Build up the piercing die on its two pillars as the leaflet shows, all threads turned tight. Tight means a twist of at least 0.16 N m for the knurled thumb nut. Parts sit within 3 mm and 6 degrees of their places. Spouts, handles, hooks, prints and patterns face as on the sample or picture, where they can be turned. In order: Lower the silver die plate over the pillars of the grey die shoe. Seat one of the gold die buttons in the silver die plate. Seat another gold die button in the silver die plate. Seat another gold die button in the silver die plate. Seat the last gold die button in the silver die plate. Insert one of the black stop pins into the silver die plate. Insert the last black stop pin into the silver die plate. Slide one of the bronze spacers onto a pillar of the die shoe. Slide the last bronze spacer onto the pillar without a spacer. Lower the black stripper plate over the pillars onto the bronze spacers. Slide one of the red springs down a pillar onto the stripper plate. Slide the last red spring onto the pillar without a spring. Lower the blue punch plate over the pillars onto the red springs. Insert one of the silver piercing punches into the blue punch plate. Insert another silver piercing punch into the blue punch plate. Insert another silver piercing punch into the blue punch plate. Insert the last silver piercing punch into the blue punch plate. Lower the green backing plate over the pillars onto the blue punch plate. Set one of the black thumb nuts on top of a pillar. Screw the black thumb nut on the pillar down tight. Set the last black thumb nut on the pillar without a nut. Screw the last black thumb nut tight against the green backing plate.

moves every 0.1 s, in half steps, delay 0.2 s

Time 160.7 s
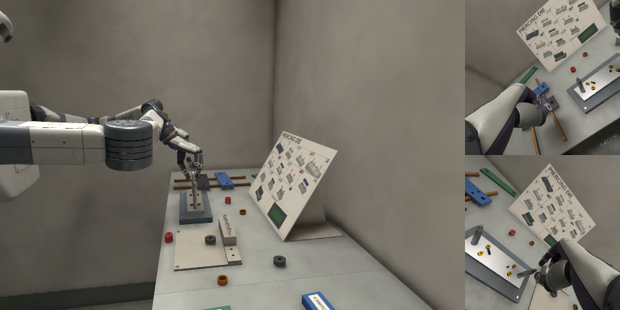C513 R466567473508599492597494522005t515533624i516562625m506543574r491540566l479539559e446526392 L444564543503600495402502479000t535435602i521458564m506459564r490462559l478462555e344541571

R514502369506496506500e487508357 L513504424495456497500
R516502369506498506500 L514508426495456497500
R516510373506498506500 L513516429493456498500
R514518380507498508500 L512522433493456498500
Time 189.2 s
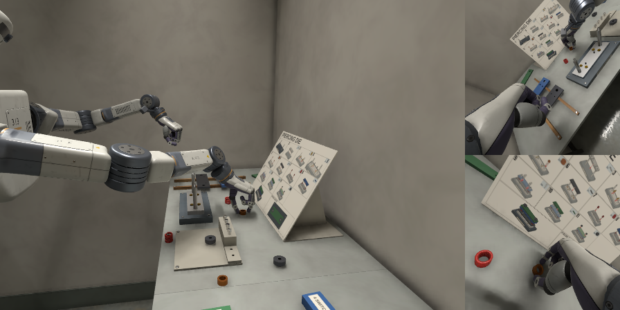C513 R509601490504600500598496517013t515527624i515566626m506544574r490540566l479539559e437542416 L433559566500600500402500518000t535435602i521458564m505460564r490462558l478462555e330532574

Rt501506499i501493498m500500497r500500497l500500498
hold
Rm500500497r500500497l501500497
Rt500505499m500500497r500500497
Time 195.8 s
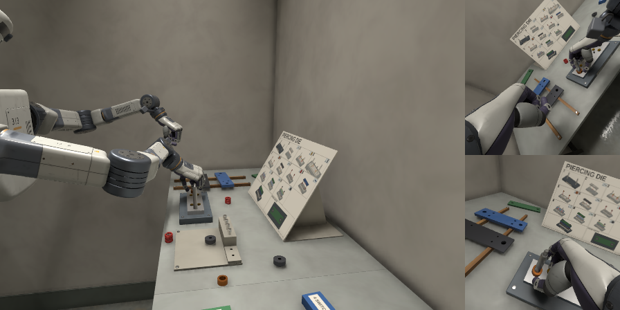C513 R462588517498593536598495517021t515522624i515572625m507543574r490540566l479540559e439543409 L433559566500600500402500518000t535435602i521458564m505460564r490462558l478462555e330532574

R526430399e529466400
R527436397501500502500e522468398
R528442392e514470395
R531454387e506478389
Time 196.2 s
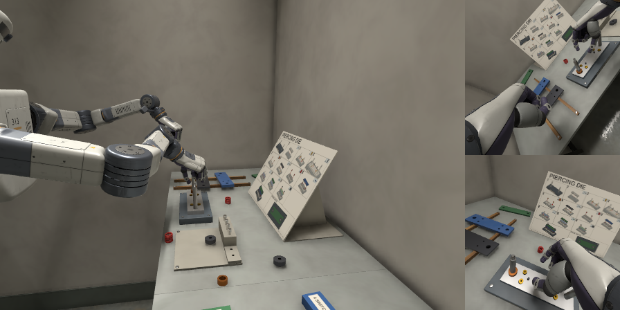C513 R467573497498593537598495517021t515522624i515572625m507543574r490540566l478539559e445537391 L433559566500600500402500518000t535435602i521458564m505460564r490462558l478462555e330532574

R531468383e498482383
R533482380
R532492378
R532500378
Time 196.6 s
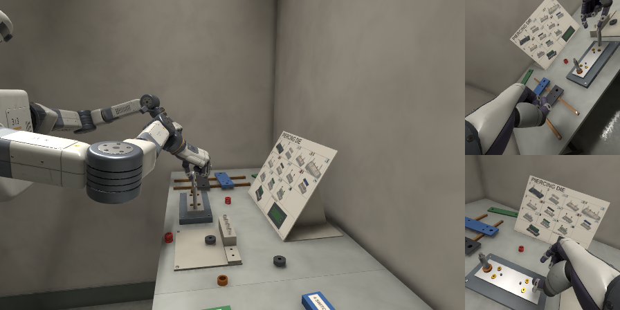C513 R473566475498593537599495517021t515522624i515572625m507543574r490540566l478539559e445533370 L433559566500600500402500518000t535435602i521458564m505460564r490462558l478462555e330532574

R532502378e465490385
R534500378500502500500
R534500378
R532504378
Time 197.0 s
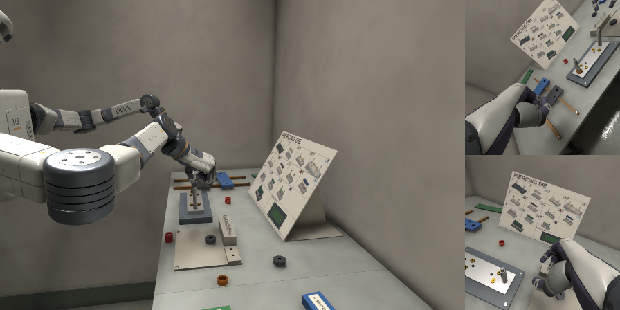C513 R478566455498593537598496517021t515522624i515572625m507543574r490540566l478539559e438532348 L433559566500600500402500518000t535435602i521458564m505460564r490462558l478462555e330532574

R532510378501500502500
R531520381
R532534385e439490423
R529550390
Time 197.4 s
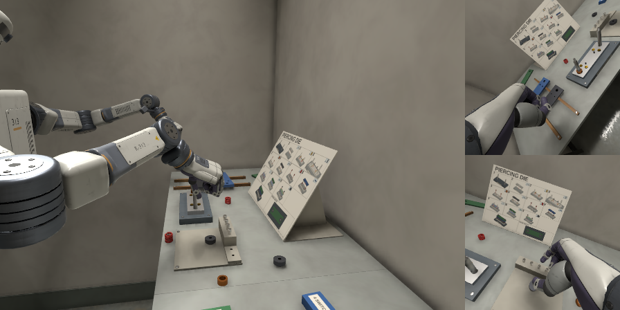C513 R484567432498593538599496516021t515522624i515572625m507543574r490540566l478539559e428531331 L433559566500600500402500518000t535435602i521458564m505460564r490462558l478462555e330532574

R527564397
R525576402
R527580403
R524576410
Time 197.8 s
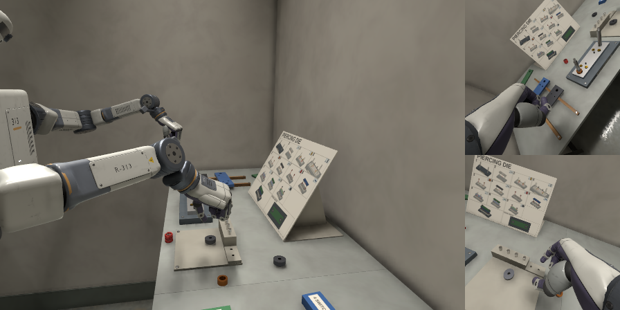C513 R490579409497593538599496516021t515522624i515572625m507543574r490540566l478539559e418530320 L433559566500600500402500518000t535435602i521458564m505460564r490462558l478462555e330532574

R520570420
R514556441
R510544467
R504530486
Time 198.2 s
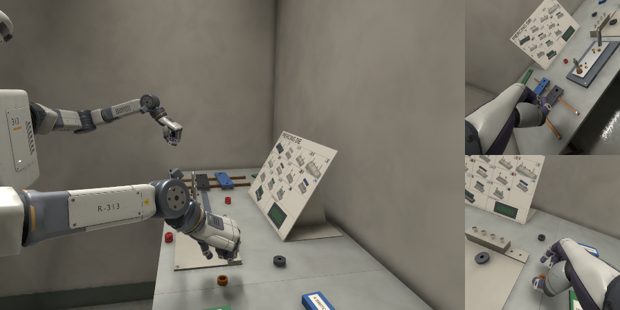C513 R494592394497593538599496516021t515522624i515572625m507543574r490540566l478539559e412532316 L433559566500600500402500518000t535435602i521458564m505460564r490462558l478462555e330532574

R501516497
R500506500
L500500500
hold
